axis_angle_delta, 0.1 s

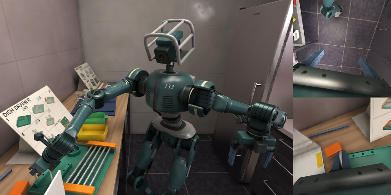R 687 -197 88, 37 -60 -71, -86 -52 0, 5. L 197 460 172, 0 0 -100, -57 82 0, 110. Base. Camera 818 452 604, -74 -57 -35, -62 79 3

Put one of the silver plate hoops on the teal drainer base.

right position: 0.0 0.0 -0.4; gripper: 0.0
left position: 0.0 0.0 0.0
base: 0.0 0.0 0.0
